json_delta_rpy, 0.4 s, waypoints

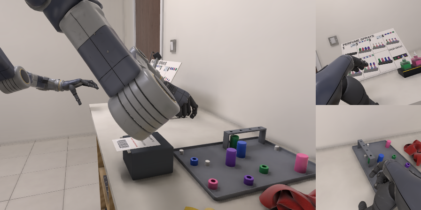R 405 -372 947, 48 1 -88, 0 -100 -1, 40, tips 15 10 115, 15 86 119, 6 44 74, -10 40 66, -22 39 59. L 604 199 929, 16 -73 -66, -57 48 -66, 96, tips 15 12 123, 21 -106 124, 4 -106 125, -13 -107 122, -28 -104 102. Base. Camera -263 -584 1149, 89 39 -24, 41 -91 1

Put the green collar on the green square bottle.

{"right": {"position": {"x": -36.6, "y": -114.7, "z": 0.0}, "rotation": {"roll": -0.6, "pitch": 13.9, "yaw": -18.2}, "grip": 0.65, "thumb": {"thumb_x": 1.1, "thumb_y": -18.3, "thumb_z": 9.6}, "index": {"index_x": 0.0, "index_y": 15.1, "index_z": 5.7}, "middle": {"middle_x": 0.0, "middle_y": 0.0, "middle_z": 0.1}, "ring": {"ring_x": 0.0, "ring_y": 0.2, "ring_z": -0.6}, "little": {"little_x": 0.5, "little_y": 0.8, "little_z": 0.4}}, "left": {"position": {"x": 0.0, "y": -0.9, "z": -0.2}}, "base": {"forward": 0.0, "left": 0.1, "turn_left": 0.0}}
